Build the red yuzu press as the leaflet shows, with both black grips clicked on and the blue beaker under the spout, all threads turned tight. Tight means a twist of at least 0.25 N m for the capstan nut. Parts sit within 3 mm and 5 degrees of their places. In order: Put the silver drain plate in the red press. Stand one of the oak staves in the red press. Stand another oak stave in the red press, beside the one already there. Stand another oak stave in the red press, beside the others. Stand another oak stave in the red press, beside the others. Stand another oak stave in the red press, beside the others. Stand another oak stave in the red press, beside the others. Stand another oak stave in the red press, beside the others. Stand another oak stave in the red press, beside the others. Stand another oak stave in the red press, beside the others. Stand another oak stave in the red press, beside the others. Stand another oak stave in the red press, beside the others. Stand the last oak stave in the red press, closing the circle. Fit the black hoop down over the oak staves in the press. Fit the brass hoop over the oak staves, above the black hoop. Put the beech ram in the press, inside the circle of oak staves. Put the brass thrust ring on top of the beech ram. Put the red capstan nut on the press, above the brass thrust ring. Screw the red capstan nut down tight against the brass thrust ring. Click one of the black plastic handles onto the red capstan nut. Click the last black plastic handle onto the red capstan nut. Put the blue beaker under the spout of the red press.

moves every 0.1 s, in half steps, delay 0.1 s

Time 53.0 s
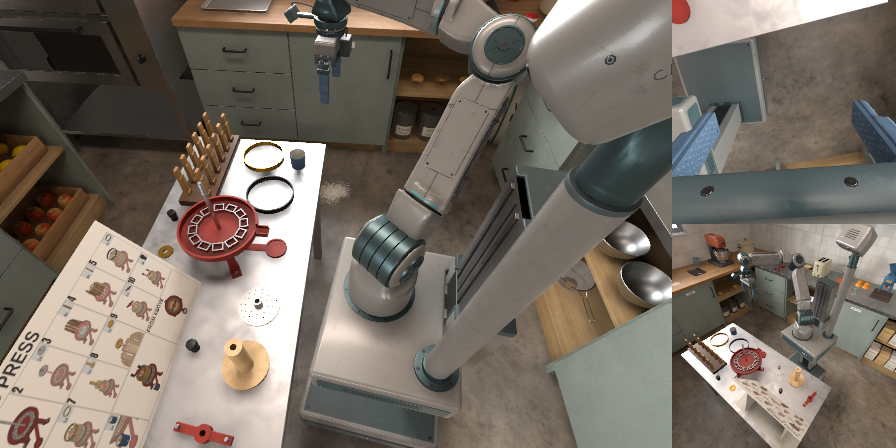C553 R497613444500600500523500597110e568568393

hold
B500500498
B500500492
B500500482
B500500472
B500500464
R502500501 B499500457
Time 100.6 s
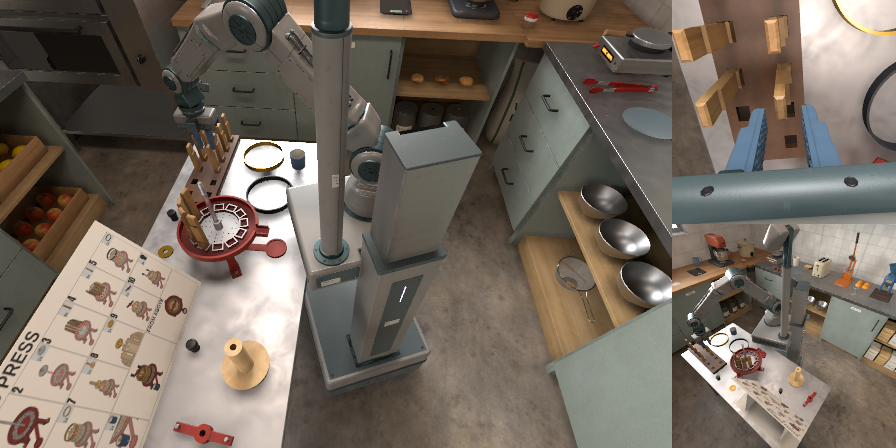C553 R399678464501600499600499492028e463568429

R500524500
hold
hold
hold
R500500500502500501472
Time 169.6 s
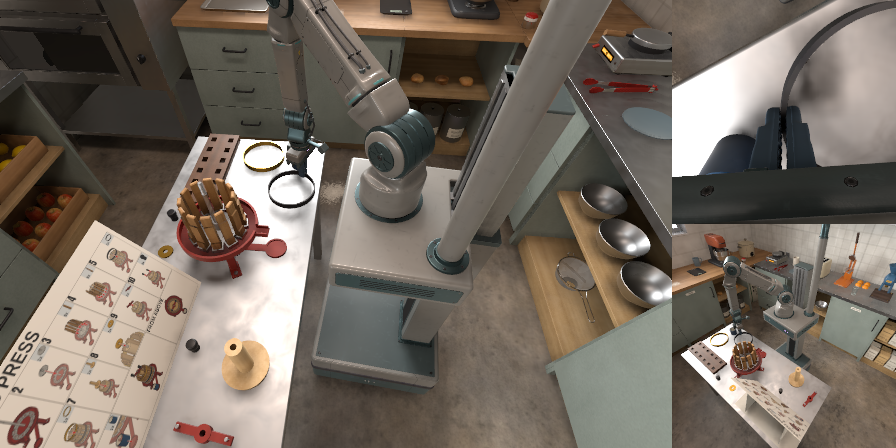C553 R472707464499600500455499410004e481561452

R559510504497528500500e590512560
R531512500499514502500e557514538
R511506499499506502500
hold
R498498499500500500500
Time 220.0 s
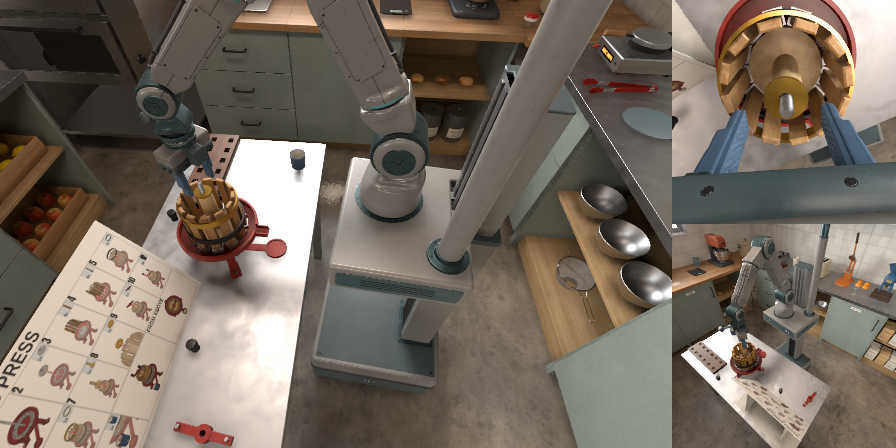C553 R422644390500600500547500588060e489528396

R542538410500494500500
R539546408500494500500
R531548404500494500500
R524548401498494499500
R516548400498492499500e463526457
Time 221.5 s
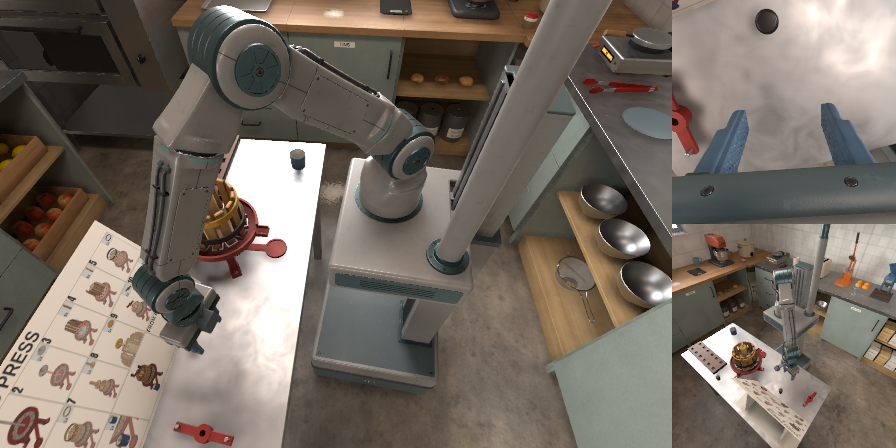C553 R434680312501600501531499595060e471552353

R495548401497492500500
R495546401498494499500
R495546401500494500500
R496546404499494502500
R496538422499494502500
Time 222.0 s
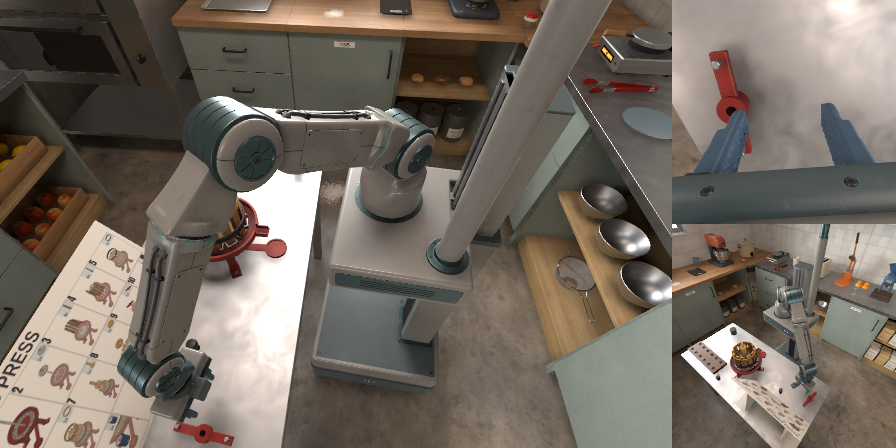C553 R433692285501600500525499597060e468571336

R496524448
R497512475
hold
R500500500
Re495498506
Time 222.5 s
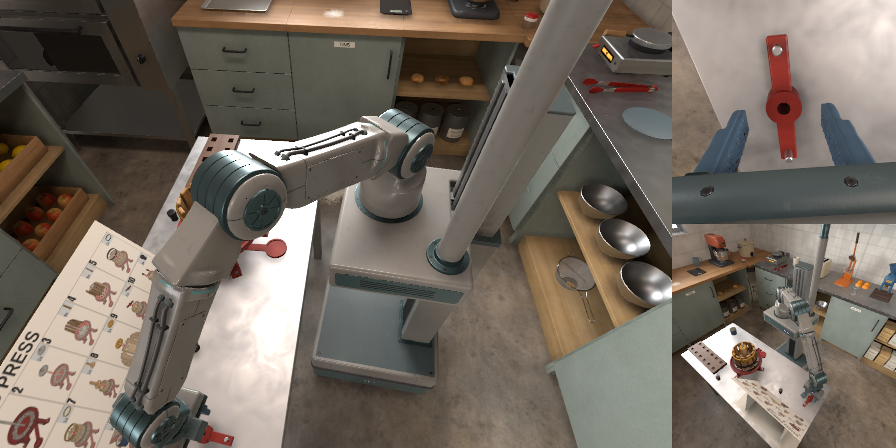C553 R433699273501600500523500597060e469582329

hold
hold
R501522498
R503544500
R503552500500502500500
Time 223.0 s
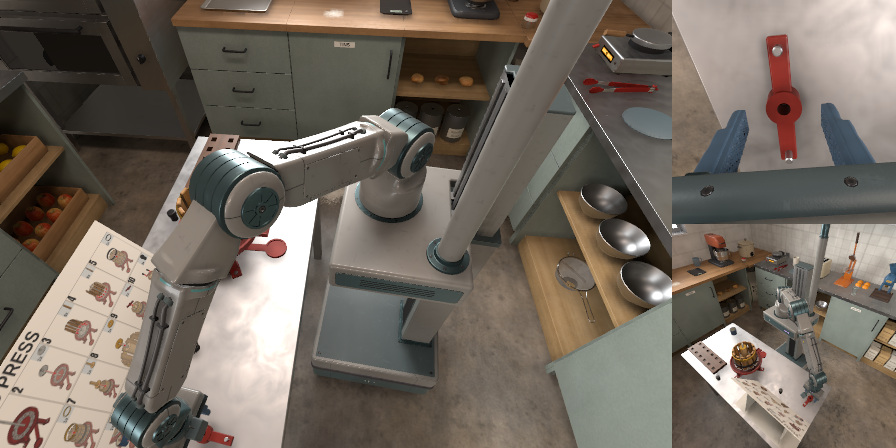C553 R433700273501600500523500597060e468583329

R501542498
R501522498
hold
hold
hold
R502500501500500500460
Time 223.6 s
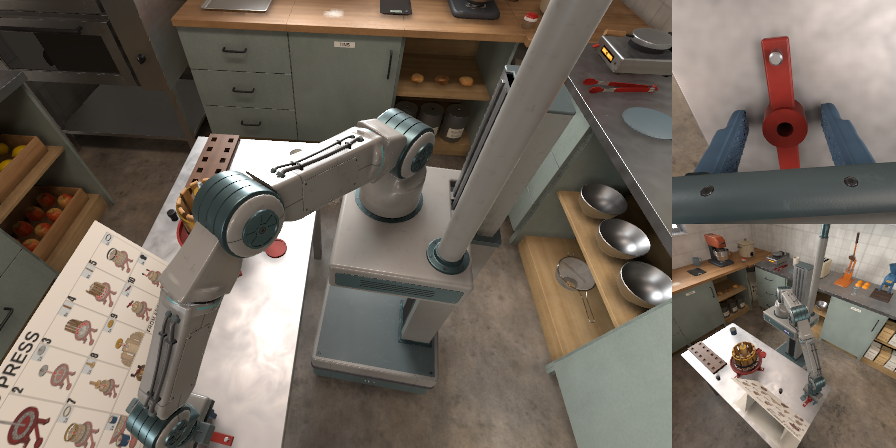C553 R433709272501600500524500597060e467590327

R502500501500500500460
R500500500500500500461
hold
R499496502
R498478512500504500500
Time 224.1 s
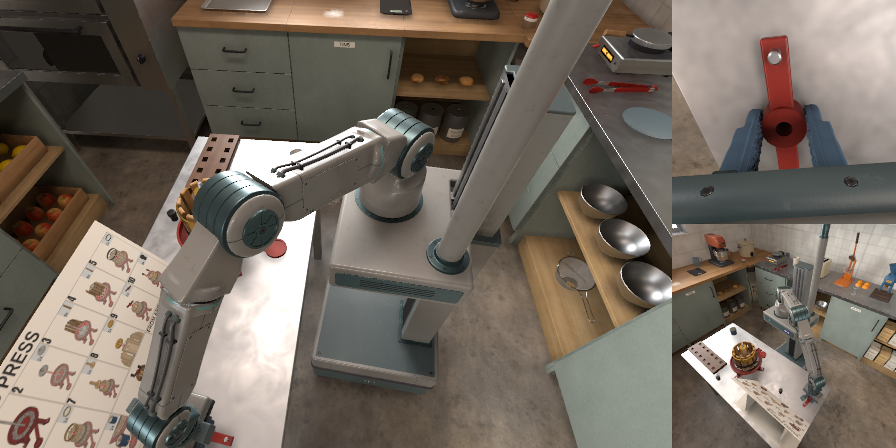C553 R433709273501600500524500597034e468590327

R497456526500510500500
R496440553500518500500
R493436579500526500500
R493436592500530500500
R493438595500532500500
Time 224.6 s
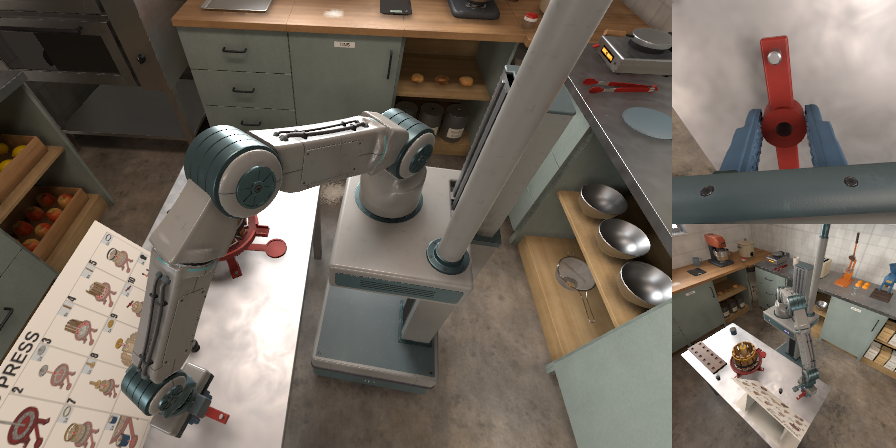C553 R432696285500600500538500593034e468576333

R494438593500532500500
R493438595501532498500
R493436595501532498500
R491438593501532498500
R491438593500530500500e517442565
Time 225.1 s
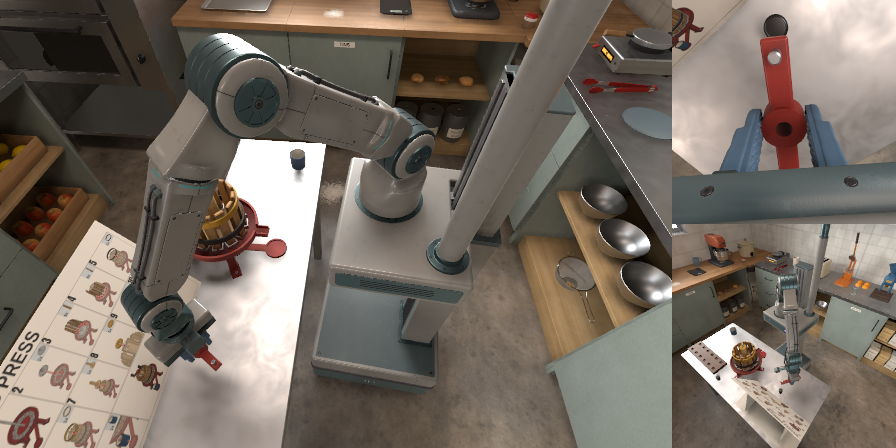C553 R430680310500600500563500577034e471556348

R491438593500530500500
R493438595500532500500
R493438592501532498500
R493438592501530498500
R491438593500530500500
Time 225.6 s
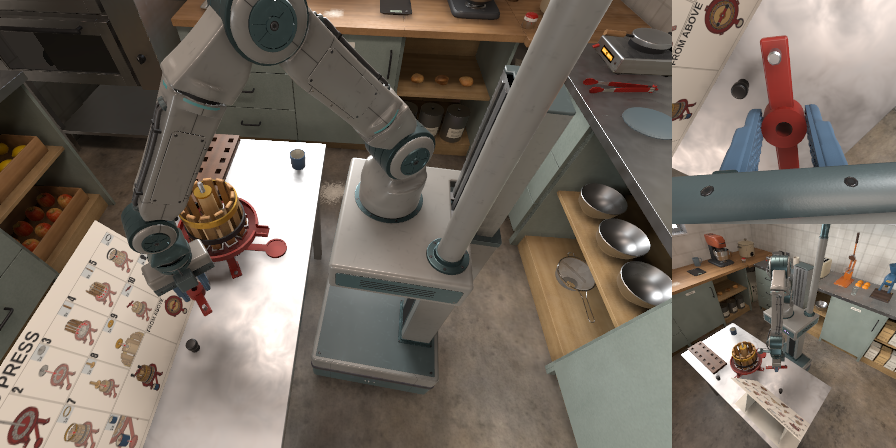C553 R427664335500600500583500556034e477541364

R493438595500532500500
R493438592500532500500
R493438592501530498500
R493440595501530498500
R492444596500528500500
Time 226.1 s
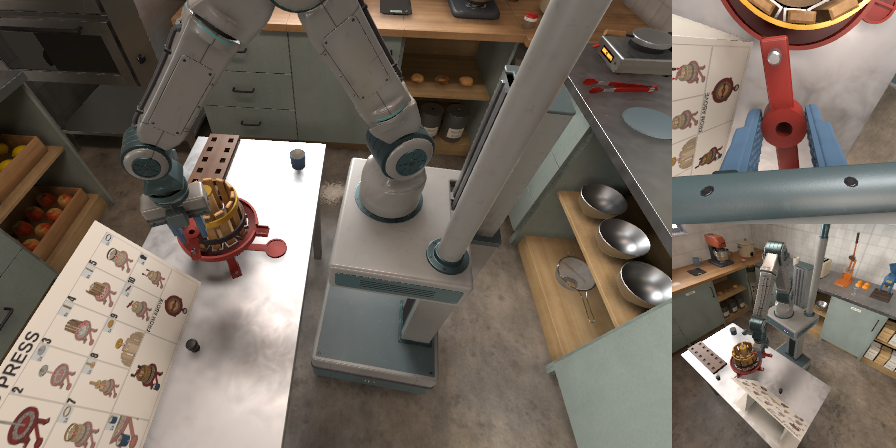C553 R425648360501600499595500530034e487531377

R490452598500524500500
R488468601500516500500
R487482602502508501500
R488494585
R492498561
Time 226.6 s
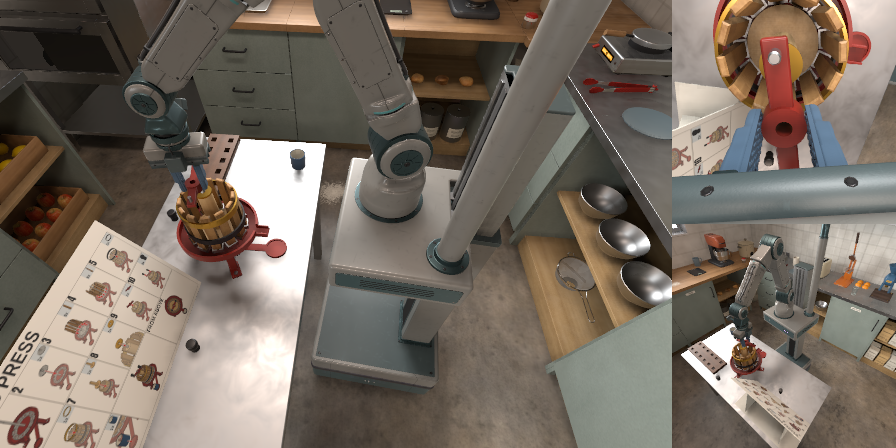C553 R421639387500600499599500515034e492527387

R496498530
hold
hold
hold
R500508500
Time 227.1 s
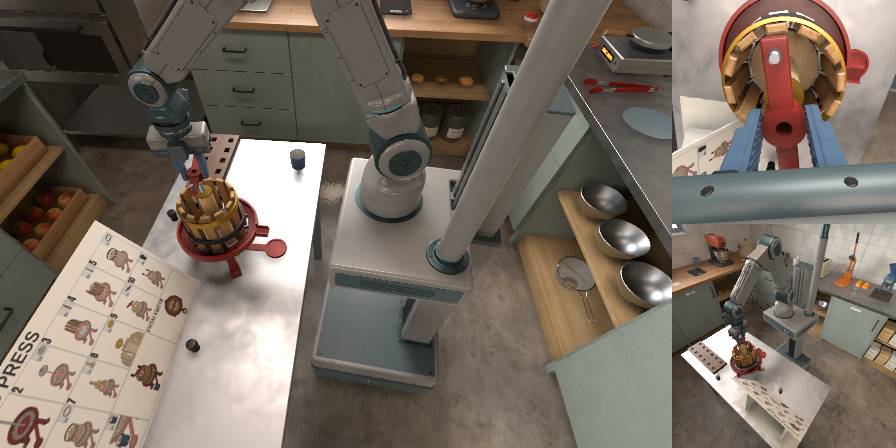C553 R421639392500600500599500515034e491527389

R501518498498502499500
R501522498
R500520500
R500520500
R500520500
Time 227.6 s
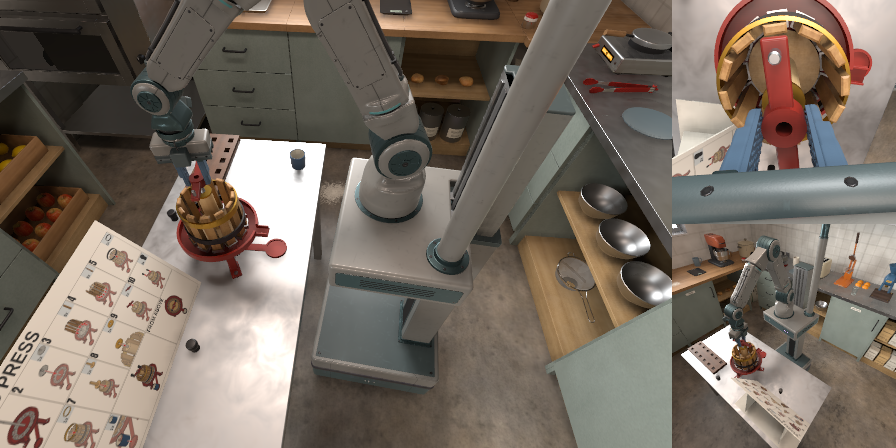C553 R421643392500600499599500514034e489529389

hold
hold
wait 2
R500502500500532500500
R500502500500564500500
R500502500500586500500
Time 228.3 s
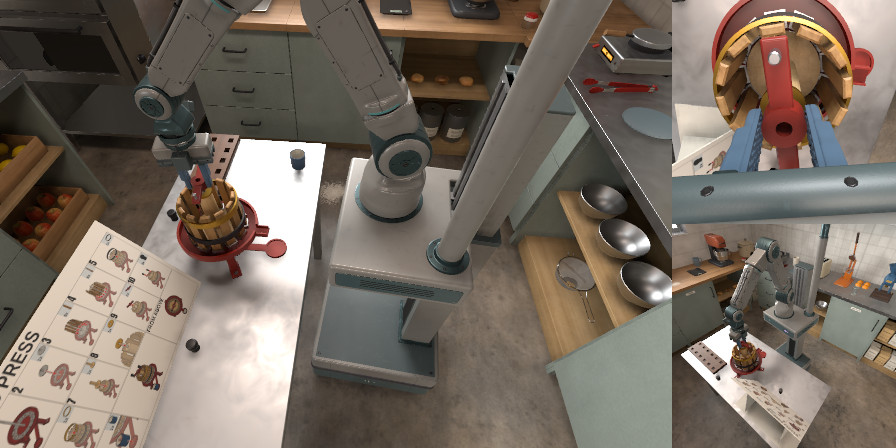C553 R421646392501600499600499506034e487530389

R500502500500594500500
R500502500500598500500
R500502500500596500500
R500502500500578500500
R500502500500556500500
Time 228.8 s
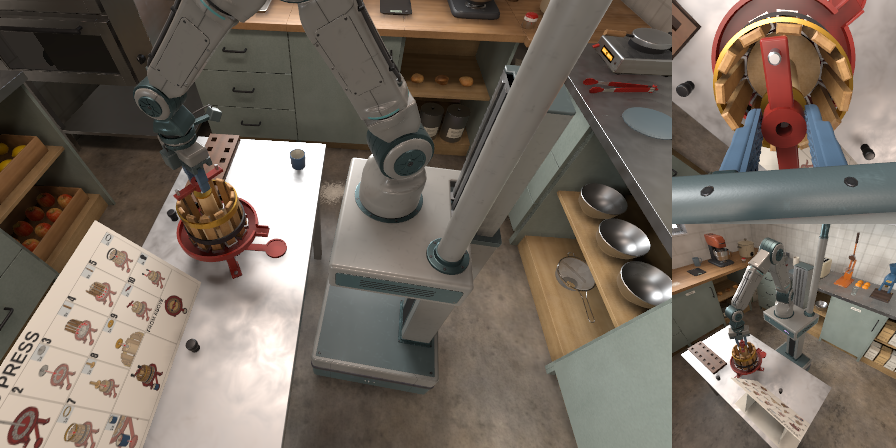C553 R421646392500600499570499429034e487530383

R500502500500532500500
hold
hold
R500502500500498500540
R500502500500498500540
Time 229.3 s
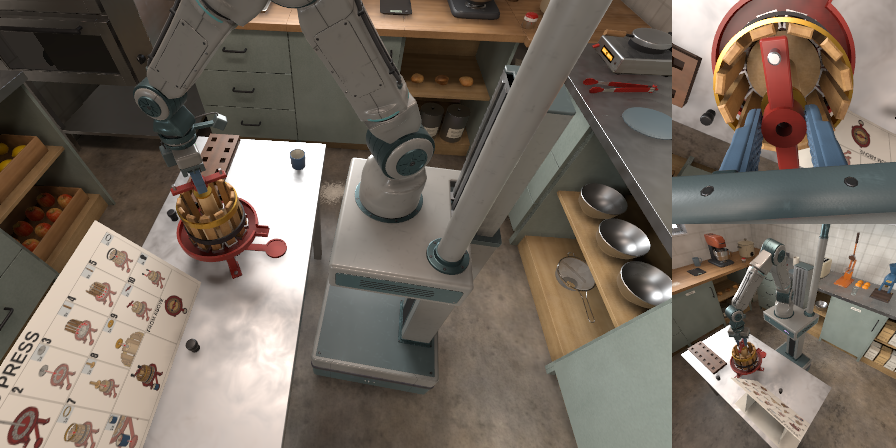C553 R421646392500600499548499412034e487530381

R500502500500498500540
R500500500500500500536
hold
hold
R494500501
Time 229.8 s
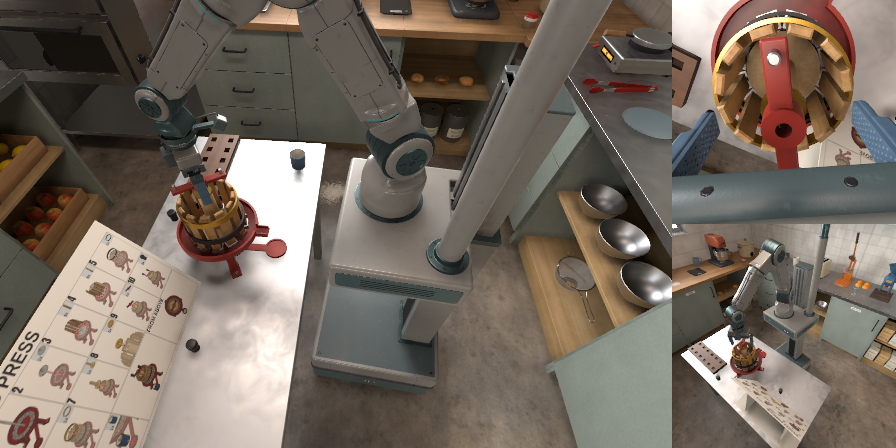C553 R421646392500600499548499412110e486531381

R474498507
R452496515
R433498523e457526512
R428500529
R441500547
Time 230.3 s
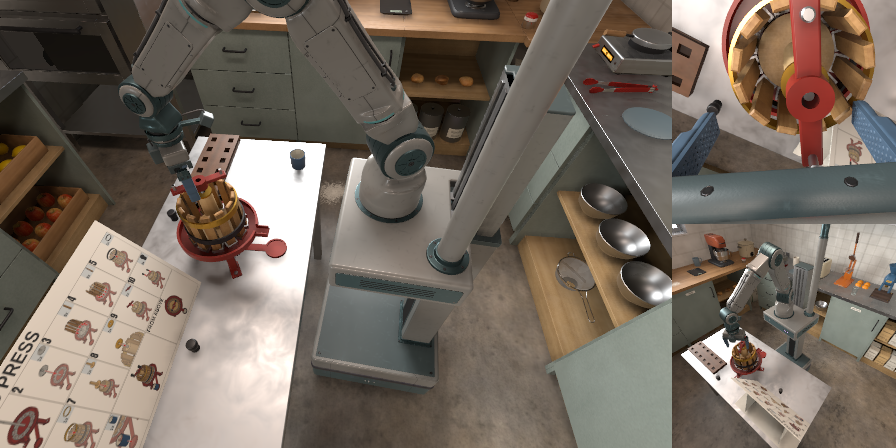C553 R414646394500600499548499413110e480534381

R461500564
R491500578
R520502578
R549500560
R568500537
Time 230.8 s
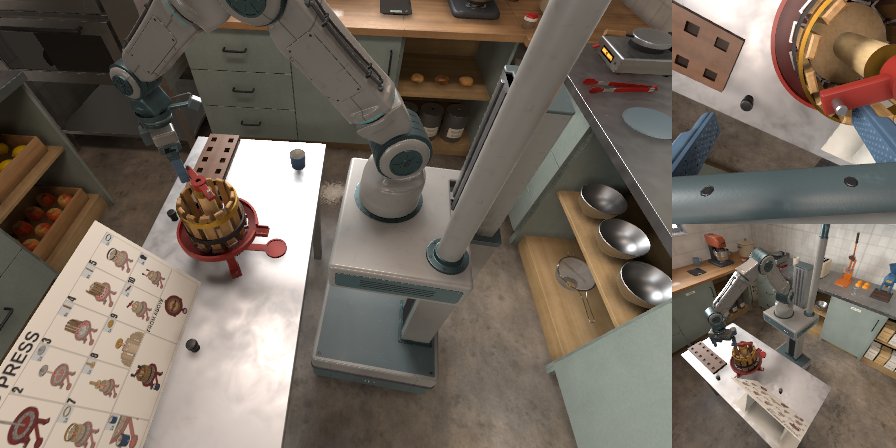C553 R403646409501600499548499413110e474538389

R576500508
R573500479
R559500450
R538502431
R506502423
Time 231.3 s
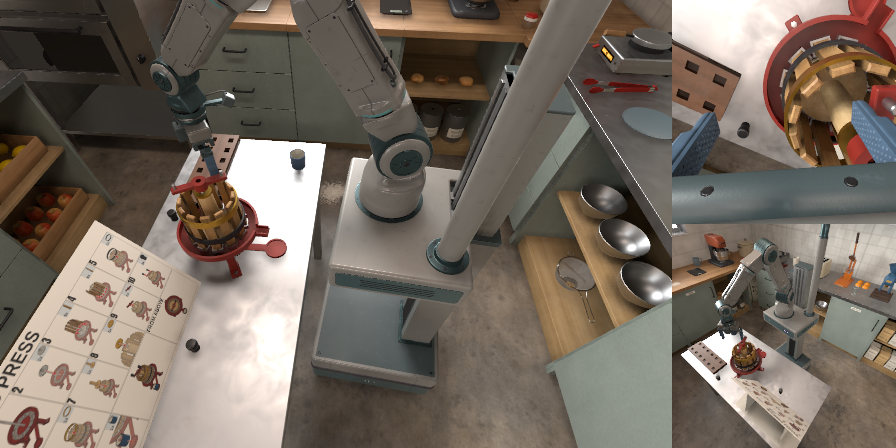C553 R422646411500600499548499412110e485531389

R477502427
R448502443
R432502463
R424500498500500500500
R427500526
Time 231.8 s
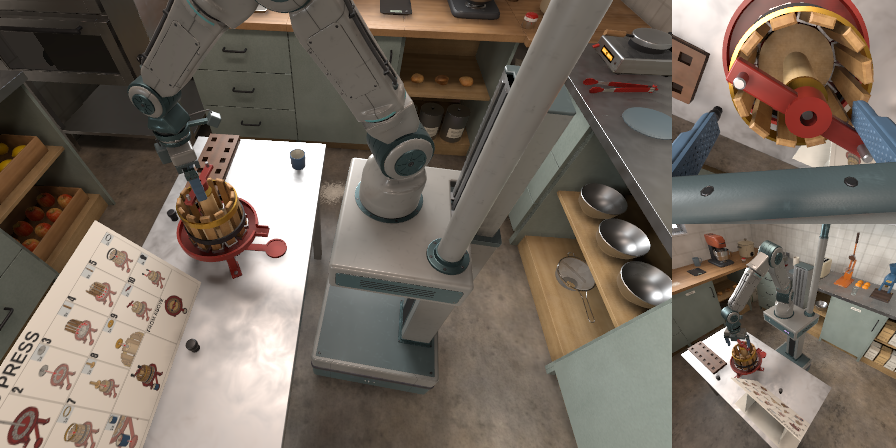C553 R415647395500600499549499413110e482533382

R444502553
R467502569
R498500578
R528500574
R554500557
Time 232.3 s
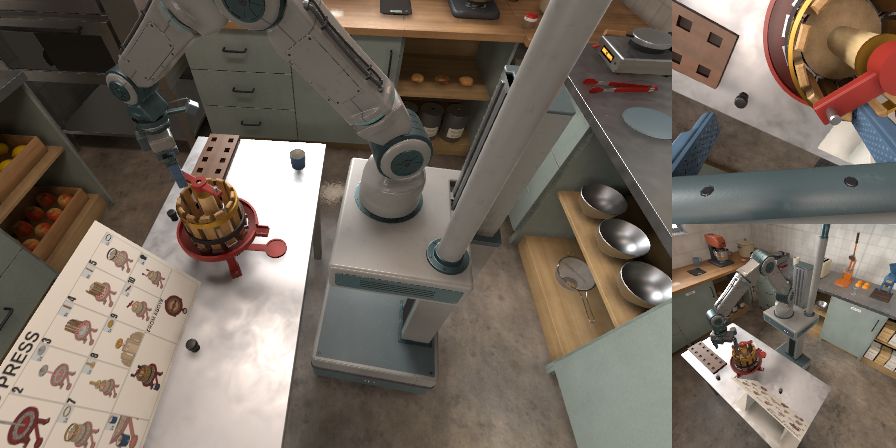C553 R403647408501600499549499413110e473539387

R572500532
R577500500
R571500470
R552502445
R529502429
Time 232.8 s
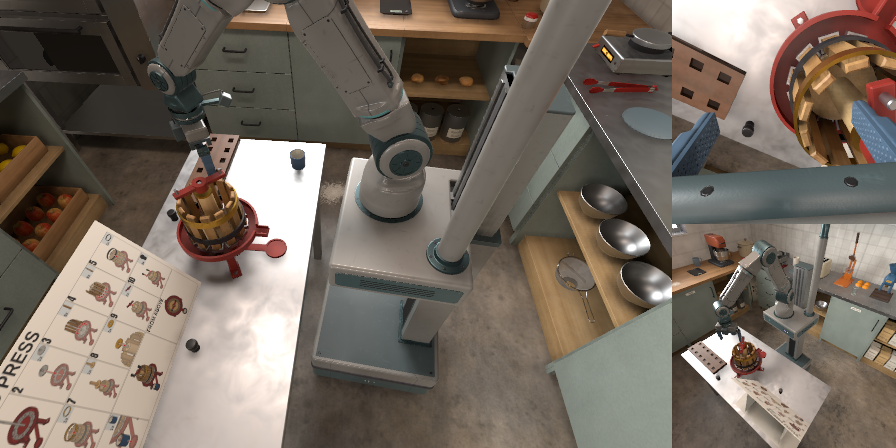C553 R420647413500600499548499412110e483532389

R499502422
R471500428
R443502449e470520483
R427502472
R424502505
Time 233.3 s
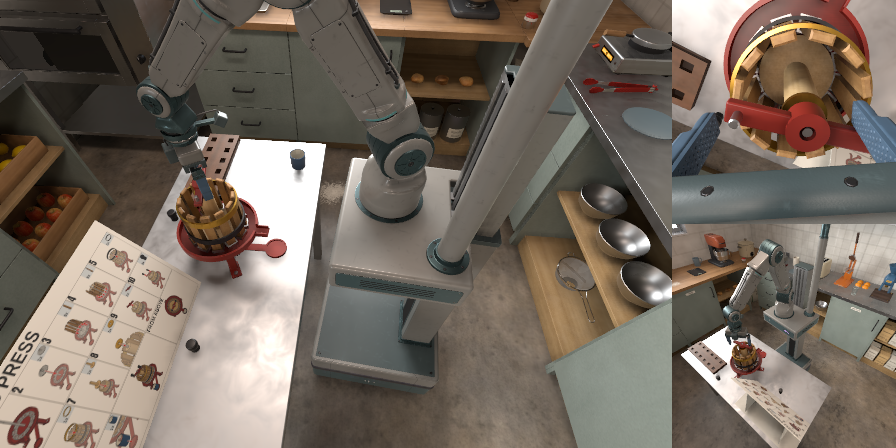C553 R418648396500600500549500413110e483532382

R431500531
R451500558
R474502574
R506502579
R533500570
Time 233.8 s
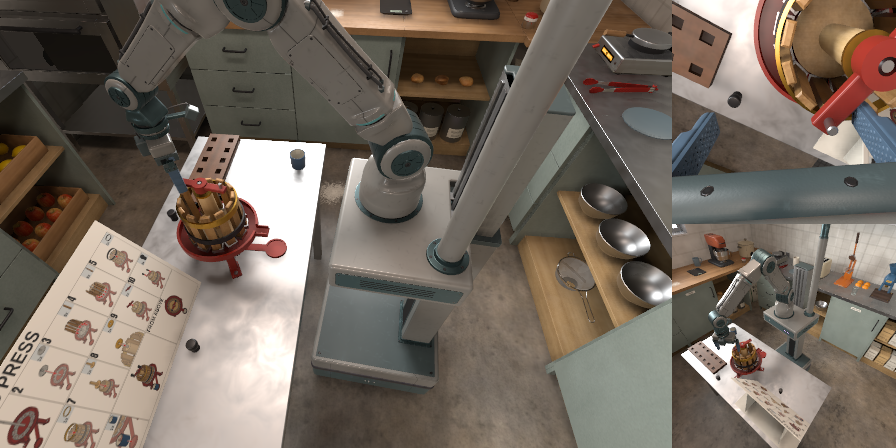C553 R403648405501600499549499413110e473540386

R559500551
R572500525
R576500492
R569500463
R547500438
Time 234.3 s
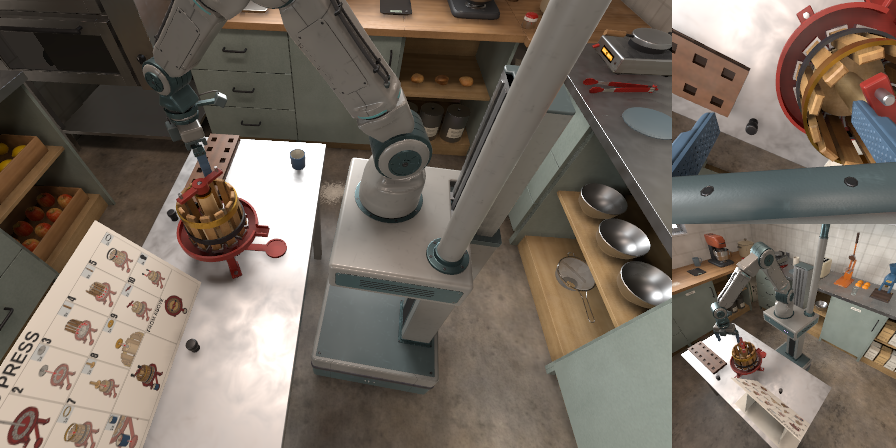C553 R415648416500600499548499412110e480534391

R524500426
R492502424
R464502433
R440502454
R425502478
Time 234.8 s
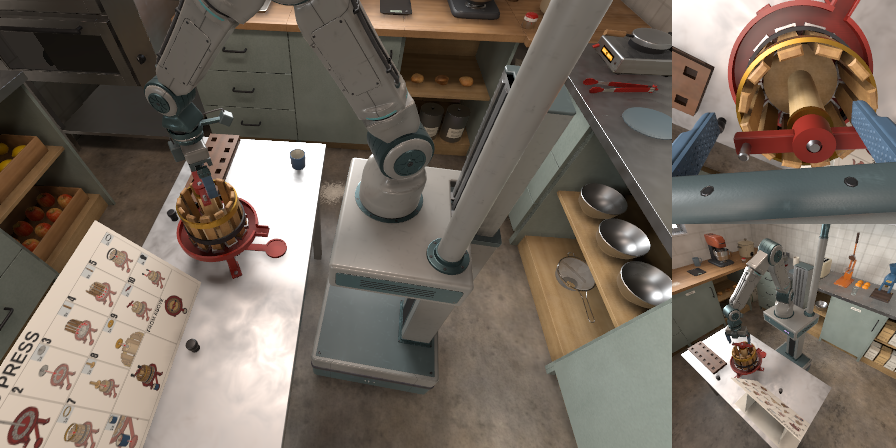C553 R420649398500600499548499413110e484531383

R424502511
R433500538
R456500564
R481500577
R512500577
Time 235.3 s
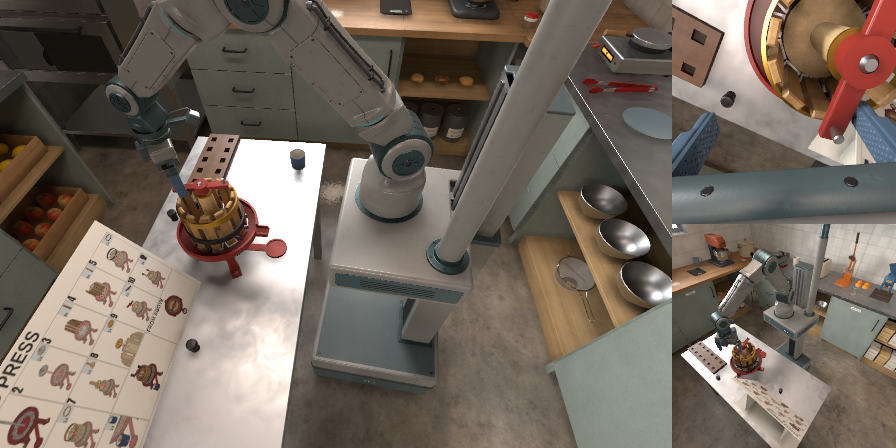C553 R403649402501600499549499413110e473540384

R541502567
R563502543
R576500518
R575500484
R565500458
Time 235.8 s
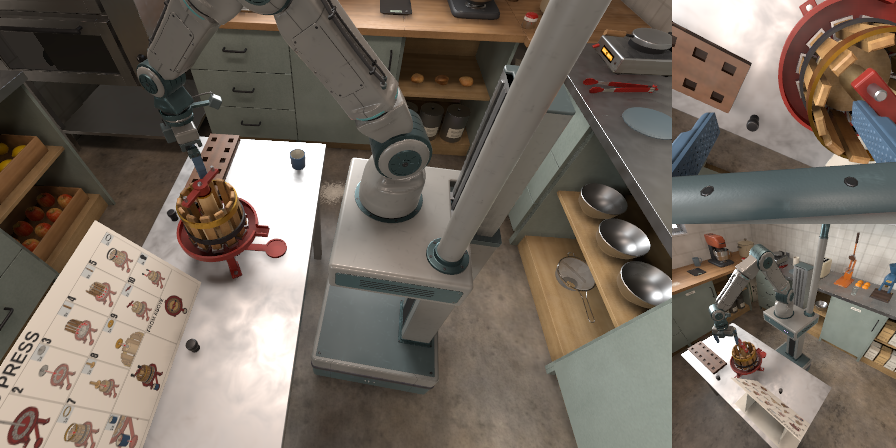C553 R414649416500600499548499412110e478535391

R542500442e535478485
R522500435
R499500440
R486500450
R481502464
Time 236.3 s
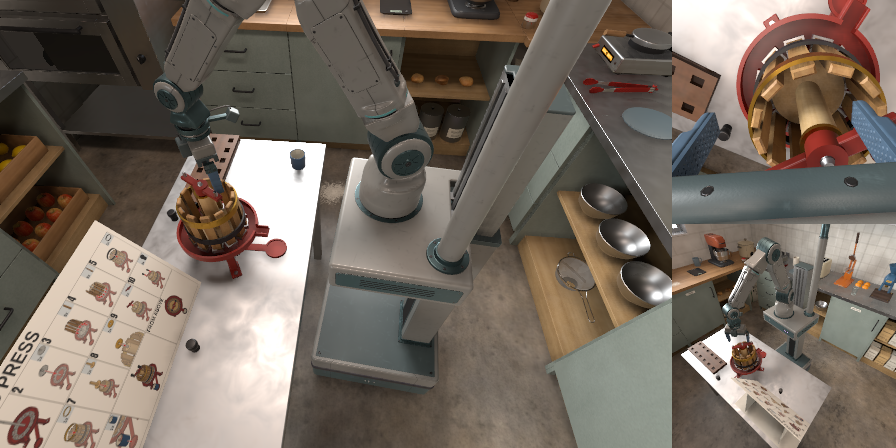C553 R424649402500600499548500413110e486530386

R479502475
R480500484
R480500486
R480500489
R481500492
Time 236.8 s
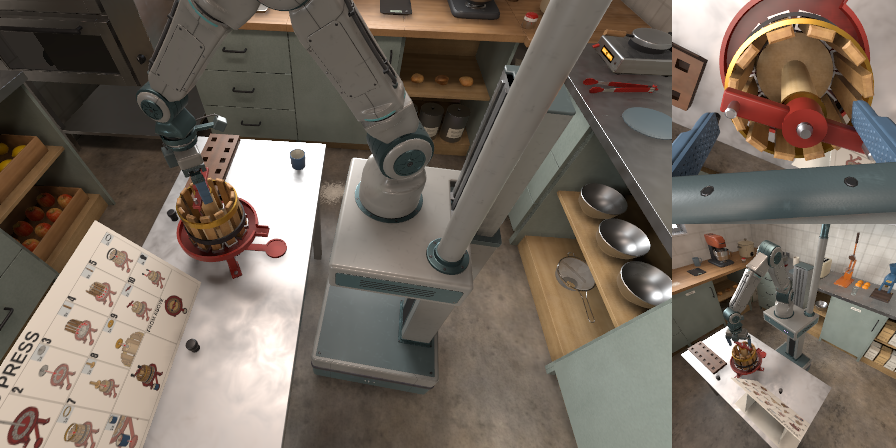C553 R419650395501600499549499413110e483532383

R479500494
R479500494
hold
hold
hold
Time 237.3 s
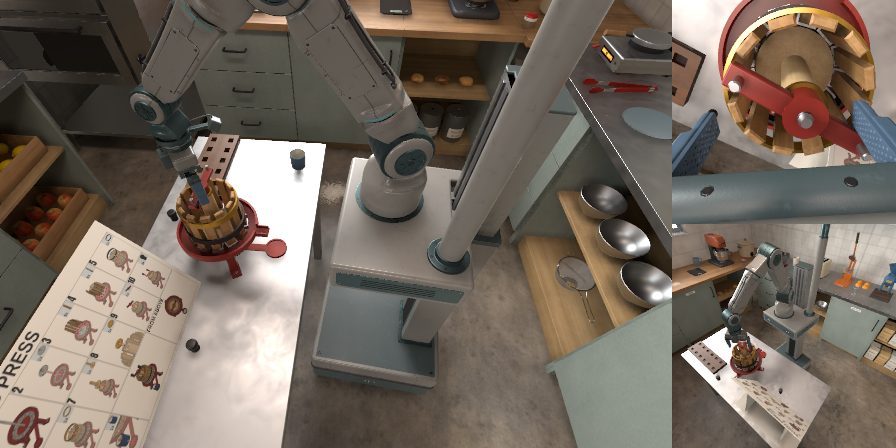C553 R417650395502600499551498414110e481534383

R500496500
R510490503
R513472506
R511454506
R505450504
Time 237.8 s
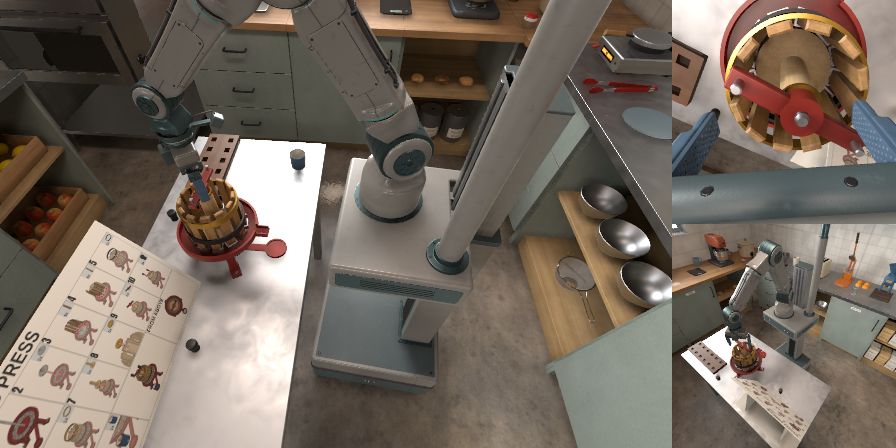C553 R418647395500600499549499413110e484532383

R502458501
R502478501
R499492502
hold
hold
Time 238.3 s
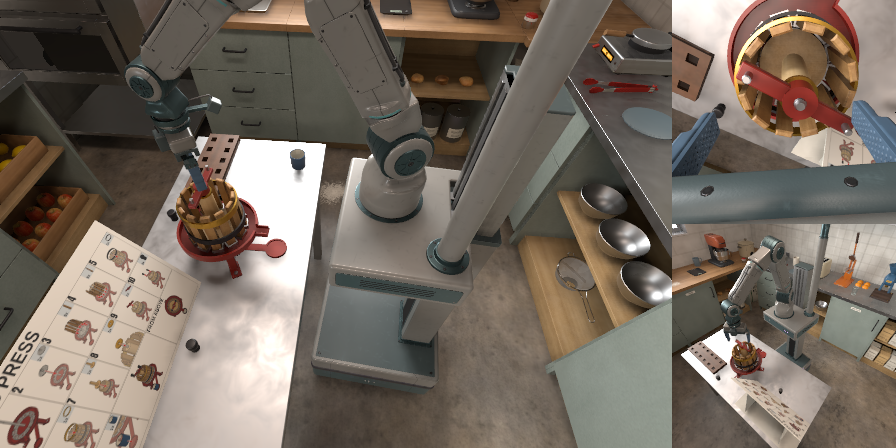C553 R419638396500600499549499413110e489529384

R487486507500486500460
R469476516497470500460
R446500528496450499460
R427534539496434499479
R416552543494426501500
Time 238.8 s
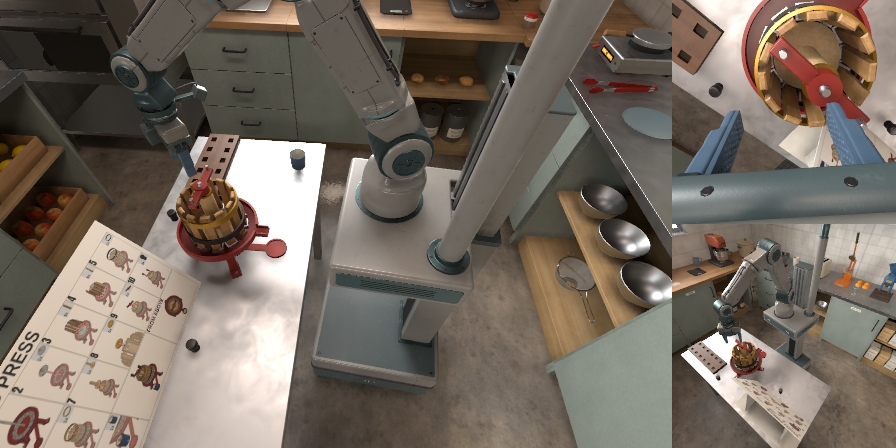C553 R411637400501600497571498429053e485531386

R417552546494426501500
R419552545493426502500
R421554544492426504500
R421558544493428505500
R425562542493432505500
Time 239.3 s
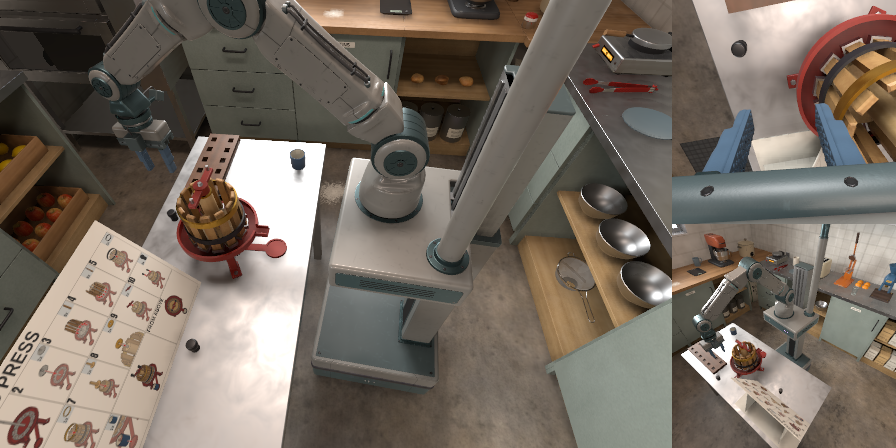C553 R391650410503600493599496484050e464548399

R437574534495442503500
R450586527496454505500
R466596516497468503500
R480602509497482503500
R492606504
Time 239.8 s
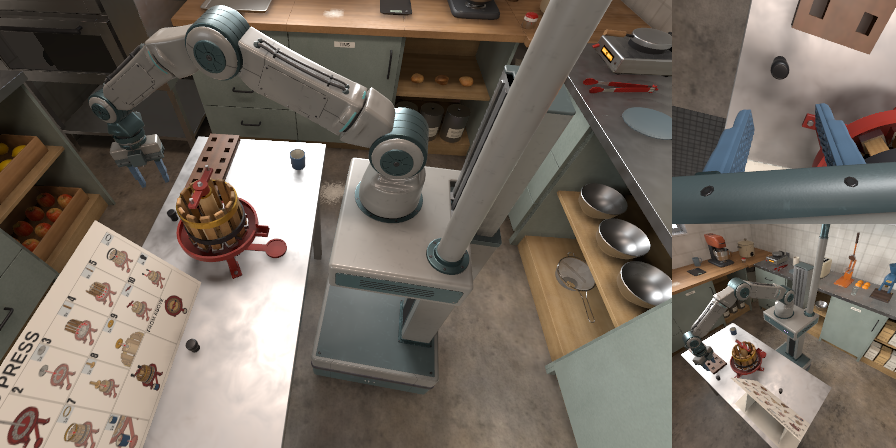C553 R375674419505599489594499533050e449572409

R499600502
R501580498502500501500
R501556498
R500528500
hold
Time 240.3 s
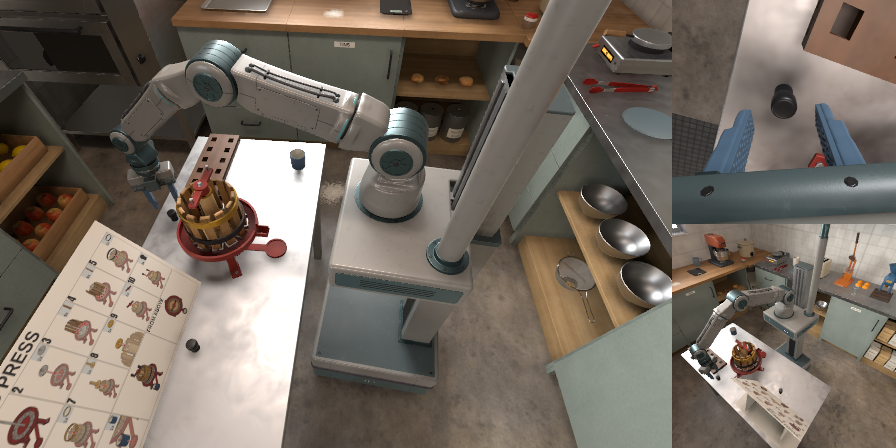C553 R374695419504599489594500534050e444587411

hold
hold
hold
R501524496
R503546490
R504552488
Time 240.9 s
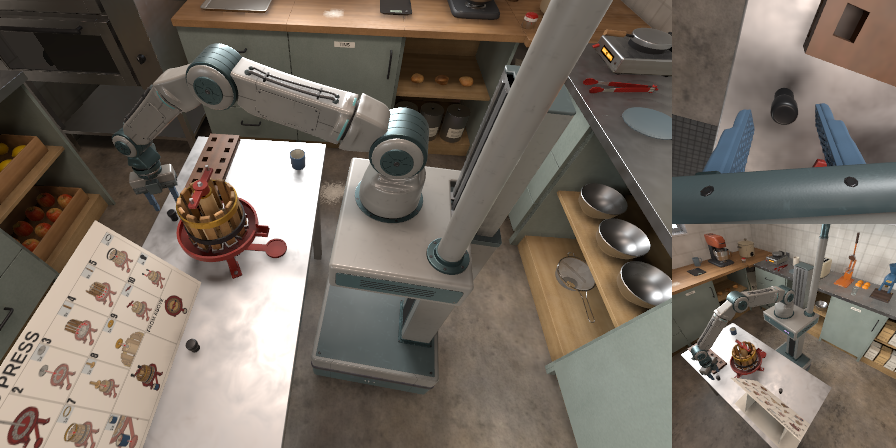C553 R375699418504599489594500534050e443588411

R502540491
R502524494
hold
hold
hold
hold
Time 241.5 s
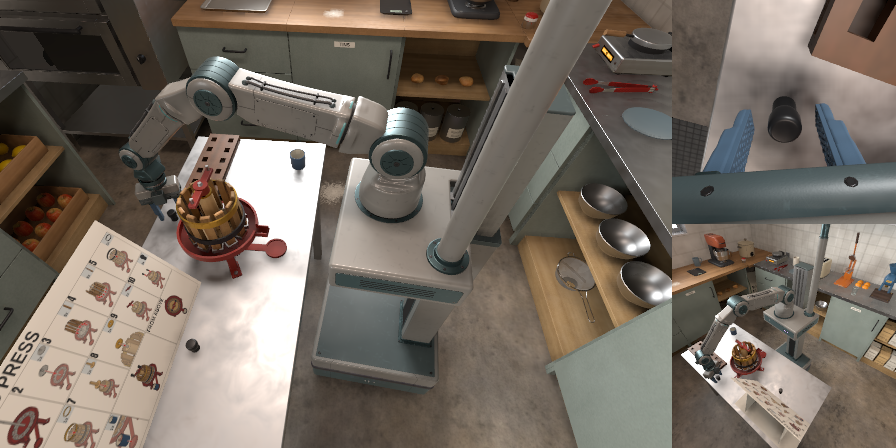C553 R375706417504599489594500534050e442594410

hold
R500500503
hold
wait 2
R500498500500500500460
R500498500500500500460
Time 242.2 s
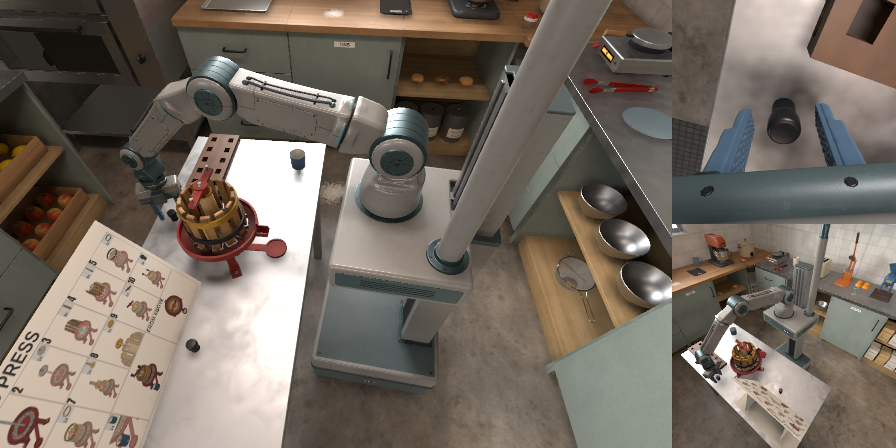C553 R375706417504599489594500534050e442594410

R500500500500500500460
hold
hold
R500500500500500500464
hold
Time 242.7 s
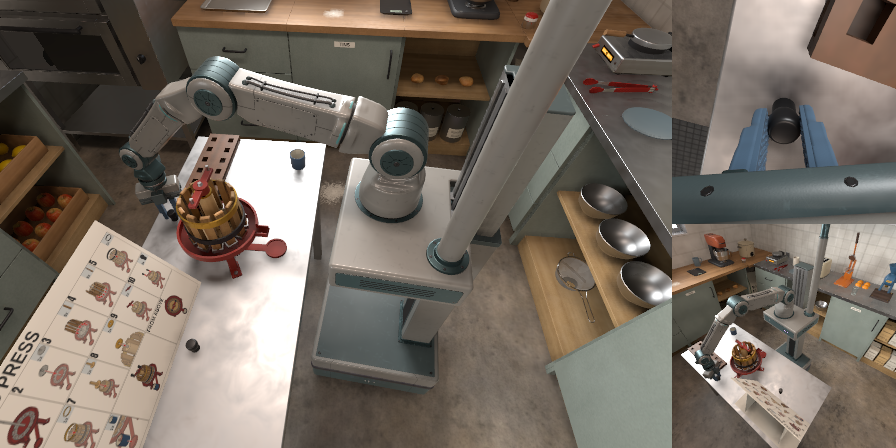C553 R375706417504599489594500534024e442594410

hold
R502496501
R502474501
R506450502
R518434499
R532428495
R544418490500498500500
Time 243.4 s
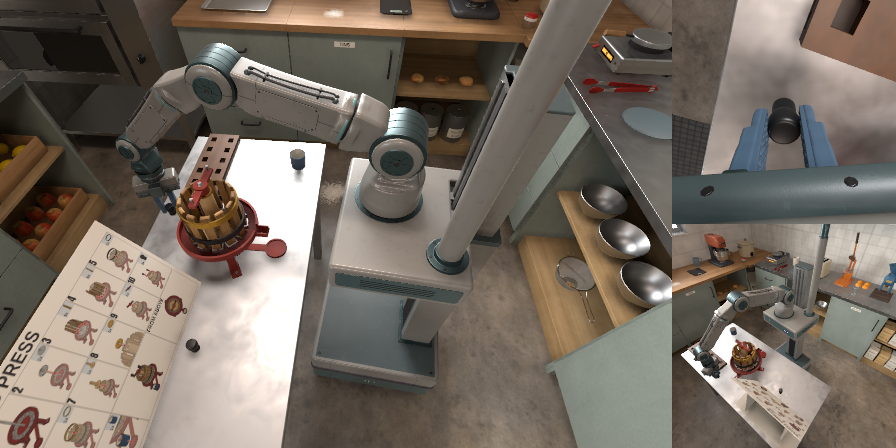C553 R377697417503599489594500534024e444586410

R553408489e544400500
R556404488498498499500
R556404488
R555406486500498497500
R555406486
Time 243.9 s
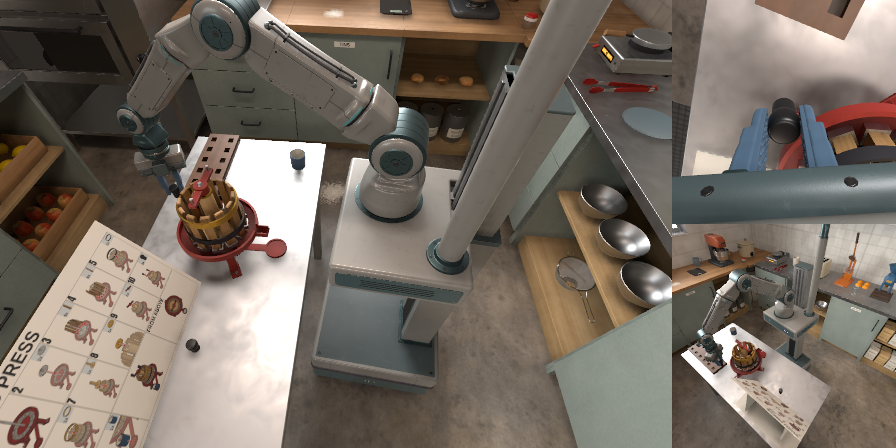C553 R390673415503599489593501536024e456560409

R556406488
R556404488500498500500
R556404488
R558408485500498497500
R566422482
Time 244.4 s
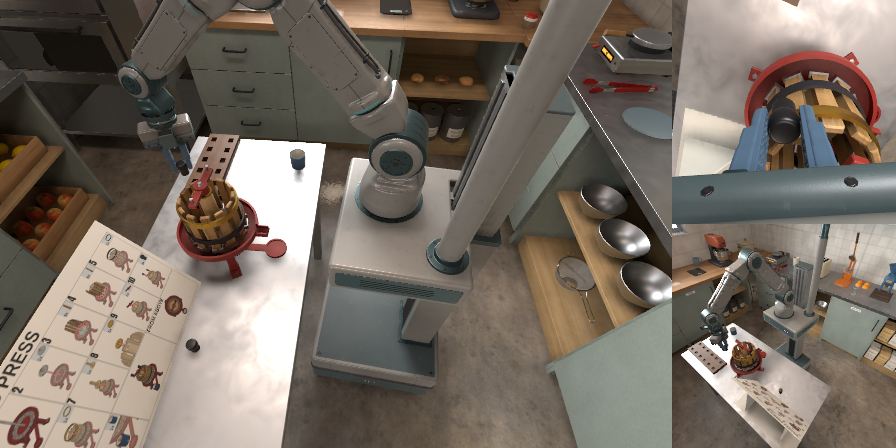C553 R405648411503599490593501537024e474539405

R573440477
R563472476
R544498481
R520508491
hold
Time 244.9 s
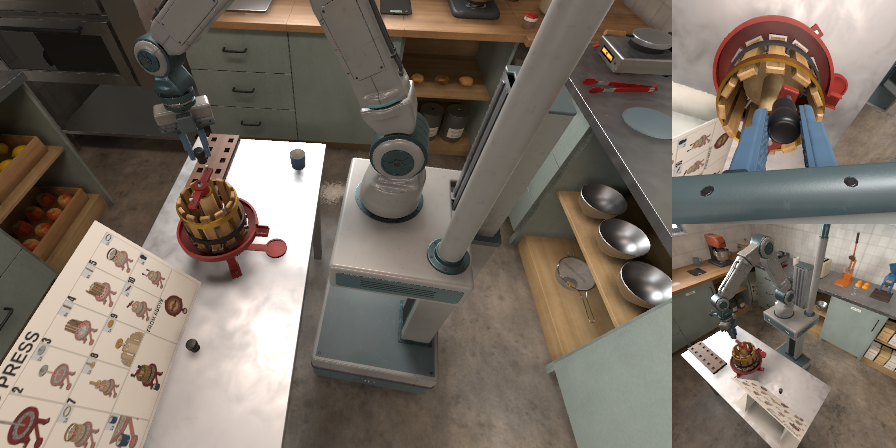C553 R421636406504599490593500538024e490528400

hold
hold
R499508502
R500516500
R500518500
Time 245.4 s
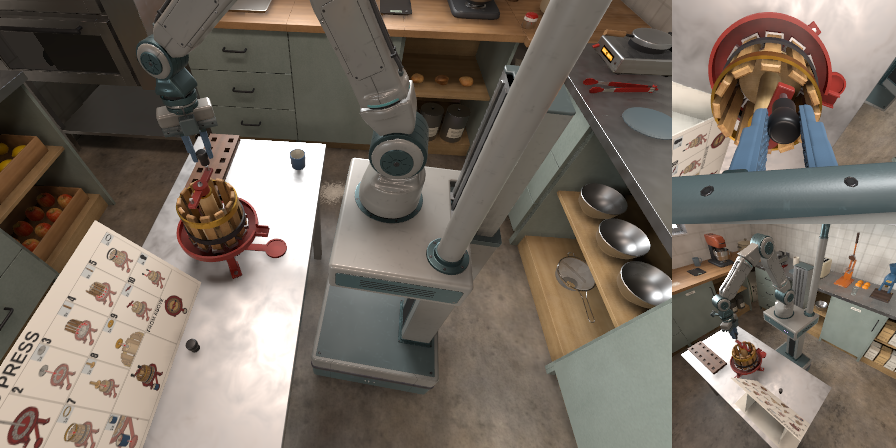C553 R422637406505599490593500538024e490528400

R500516500
R500516500
R500516500
hold
hold
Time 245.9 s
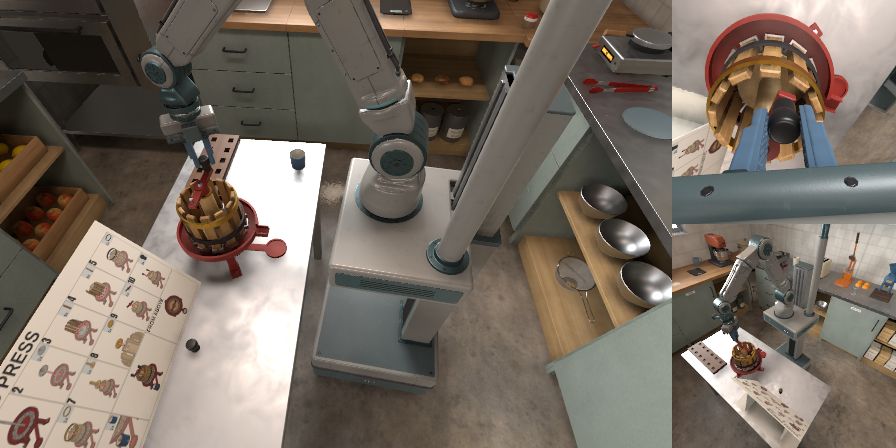C553 R422642406505599490593499538024e488529401

hold
R500508500
R500514500
R500518500
R500522500
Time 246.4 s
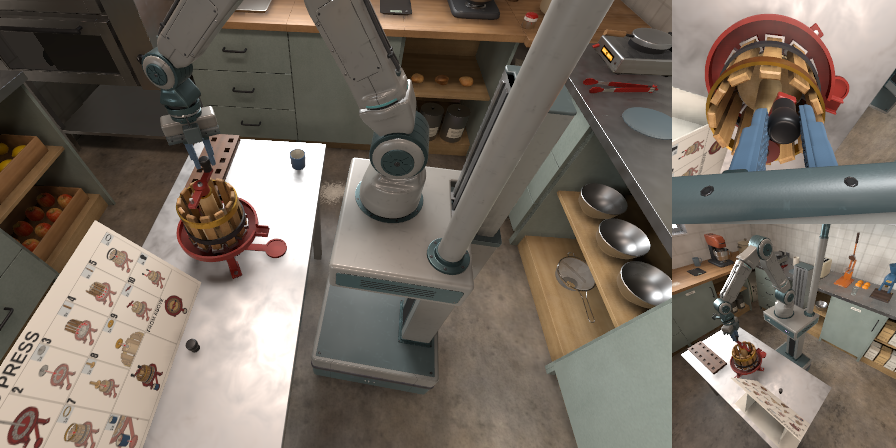C553 R422642406504599490593500538024e488530401

hold
hold
R500514500
R500506500
R500500500
